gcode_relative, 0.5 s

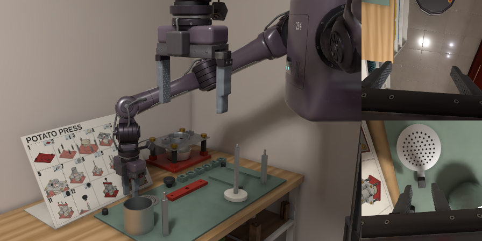R 577 -234 64, 0 0 -100, -75 66 0, 35. L 377 279 482, 0 0 -100, -78 62 0, 110. Base. Camera 377 899 615, 3 -97 -26, -100 -3 -1

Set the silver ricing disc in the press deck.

T1 G91 G1 X1.1 Y1.0 Z-37.4
